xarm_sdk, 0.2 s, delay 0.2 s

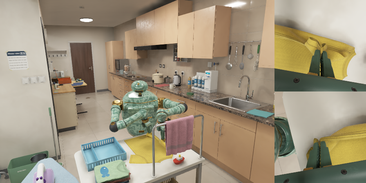R 333 53 58, -10 28 -96, 94 33 0, 4. L 564 129 108, -2 6 -100, 95 31 0, 4. Base. Camera 1888 -213 824, -97 10 -22, 11 99 -3
right.set_servo_cartesian([332.9, 53.1, 58.2, -180.0, -17.0, 109.4])
right.set_gripper_position(31)
left.set_servo_cartesian([564.4, 129.3, 107.9, -179.9, -3.9, 107.8])
left.set_gripper_position(31)
base.move(0.0, 0.0, 0.0)

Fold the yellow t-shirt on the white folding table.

right.set_servo_cartesian([338.6, 31.8, 48.4, -179.4, -27.4, 109.3])
right.set_gripper_position(43)
left.set_servo_cartesian([580.6, 82.0, 81.0, -180.4, -12.9, 96.7])
left.set_gripper_position(42)
